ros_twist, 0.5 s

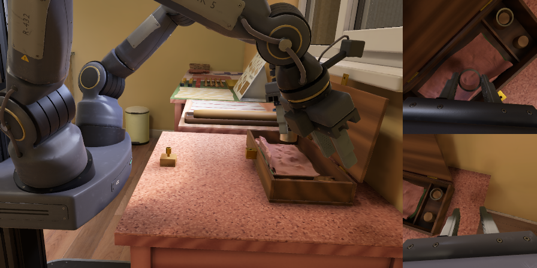R 600 -300 148, 55 20 -81, 34 -94 0, 37. L 606 1 110, 17 -19 -97, -75 -66 0, 42. Base. Camera 374 -779 314, 1 96 -28, 100 1 4

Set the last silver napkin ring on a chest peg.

right_twist: {linear: {x: 0.000, y: -0.001, z: 0.000}, angular: {x: 0.00, y: 0.00, z: 0.00}}
right_gripper: {position: 0.037}
left_twist: {linear: {x: -0.053, y: -0.235, z: -0.002}, angular: {x: 0.00, y: 0.00, z: 0.08}}
left_gripper: {position: 0.032}
cmd_vel: {linear: {x: 0.000, y: 0.000}, angular: {z: 0.000}}
